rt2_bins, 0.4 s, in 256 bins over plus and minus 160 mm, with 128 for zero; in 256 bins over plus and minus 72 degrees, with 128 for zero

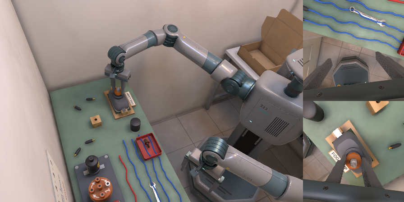R 439 -735 112, 0 0 -100, 35 -94 0, 42. L 588 -118 164, 0 0 -100, 0 -100 0, 128. Base. Camera 1034 -97 1096, -53 -36 -77, -64 76 9

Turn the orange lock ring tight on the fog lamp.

0 128 128 128 128 128 122 191 128 128 128 128 128 128 0 128 128 128
